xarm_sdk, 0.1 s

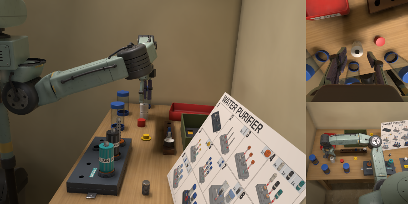R 661 289 103, 0 0 -100, -50 -86 0, 58. Base. Camera 437 -935 459, 20 94 -29, 98 -20 4
arm.set_servo_cartesian([660.9, 288.7, 102.7, -179.8, 0.1, -30.2])
arm.set_gripper_position(409)
base.move(0.0, 0.0, 0.0)

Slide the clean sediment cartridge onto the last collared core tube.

arm.set_servo_cartesian([661.8, 288.4, 77.7, -179.8, 0.1, -30.2])
